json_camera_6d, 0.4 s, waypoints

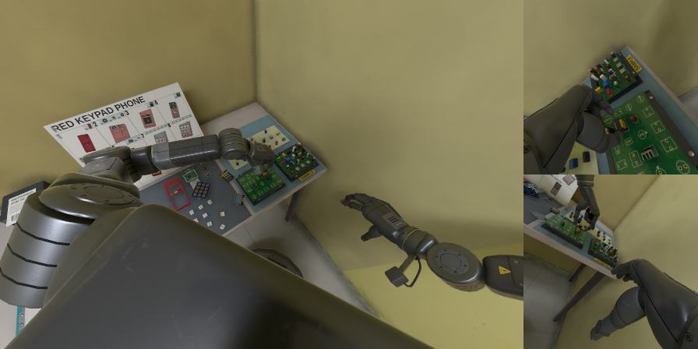R 281 134 526, -11 28 95, -38 -90 22, 96, tips 15 -12 123, 21 106 124, 4 106 125, -13 107 122, -28 104 102. L 10 -22 683, 1 54 84, -81 50 -31, 20, tips 15 -22 124, 15 -71 126, 7 -43 70, -10 -40 62, -22 -40 55. Base. Head 26 57. Camera 1423, 0 -53 -85
{"right": {"position": [0.281, 0.134, 0.526], "rotation": [-0.920, 0.333, -0.207, -0.375, -0.901, 0.217], "gripper": 0.096, "thumb": [0.015, -0.012, 0.123], "index": [0.021, 0.106, 0.124], "middle": [0.004, 0.106, 0.125], "ring": [-0.013, 0.107, 0.122], "little": [-0.028, 0.104, 0.102]}, "left": {"position": [0.010, -0.022, 0.683], "rotation": [0.583, 0.685, -0.438, -0.813, 0.495, -0.308], "gripper": 0.020, "thumb": [0.015, -0.022, 0.124], "index": [0.015, -0.071, 0.126], "middle": [0.007, -0.043, 0.070], "ring": [-0.010, -0.040, 0.062], "little": [-0.022, -0.040, 0.055]}, "base": [0.000, 0.000, 0.000], "head": [0.450, 0.999]}

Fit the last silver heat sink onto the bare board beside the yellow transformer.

{"right": {"position": [0.281, 0.134, 0.527], "rotation": [-0.920, 0.333, -0.208, -0.375, -0.901, 0.217], "gripper": 0.096, "thumb": [0.015, -0.012, 0.123], "index": [0.021, 0.106, 0.124], "middle": [0.004, 0.106, 0.125], "ring": [-0.013, 0.107, 0.122], "little": [-0.028, 0.104, 0.102]}, "left": {"position": [0.008, -0.158, 0.762], "rotation": [0.571, 0.691, -0.443, -0.821, 0.483, -0.304], "gripper": 0.021, "thumb": [0.015, -0.022, 0.124], "index": [0.016, -0.071, 0.126], "middle": [0.006, -0.044, 0.074], "ring": [-0.010, -0.040, 0.066], "little": [-0.021, -0.039, 0.059]}, "base": [0.000, 0.000, 0.000], "head": [0.450, 0.999]}
